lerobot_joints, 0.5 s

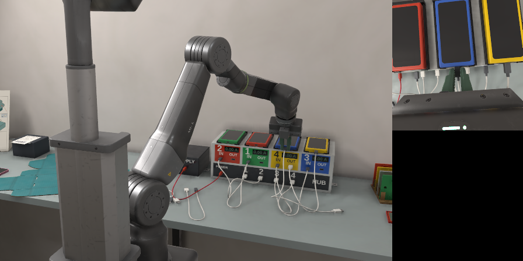R joints 24 44 62 13 52 -30, 671 -302 169, 43 0 -90, 0 -100 0, 11. Torso joints 451. Base. Camera -849 -440 641, 92 29 -27, 30 -95 1
{"j1.pos": 24.3, "j2.pos": 43.5, "j3.pos": 61.6, "j4.pos": 12.9, "j5.pos": 51.9, "j6.pos": -30.1, "grip.pos": 10, "t1.pos": 451.4, "forward.pos": 0.0, "left.pos": 0.0, "turn_left.pos": 0.0}

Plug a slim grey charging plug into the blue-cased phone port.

{"j1.pos": 24.2, "j2.pos": 43.4, "j3.pos": 61.7, "j4.pos": 12.5, "j5.pos": 52.0, "j6.pos": -29.9, "grip.pos": 21, "t1.pos": 451.4, "forward.pos": 0.0, "left.pos": 0.0, "turn_left.pos": 0.0}
